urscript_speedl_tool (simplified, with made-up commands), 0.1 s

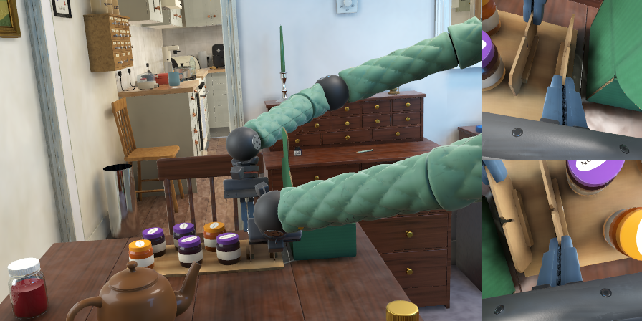R -12 459 1246, 0 95 -30, -100 -1 -1, 2. L 43 464 1147, -1 61 80, 100 0 1, 2. Base. Camera 519, -2 23 97, 100 7 0

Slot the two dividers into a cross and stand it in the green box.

right: speedl(in_tool([0.042, -0.010, -0.111, 0.00, 0.07, 0.10]), a=5)
right: rq_move(255)
left: speedl(in_tool([0.040, -0.005, -0.110, 0.00, 0.00, 0.00]), a=5)
left: rq_move(255)
set_base([0.000, 0.000, 0.00])
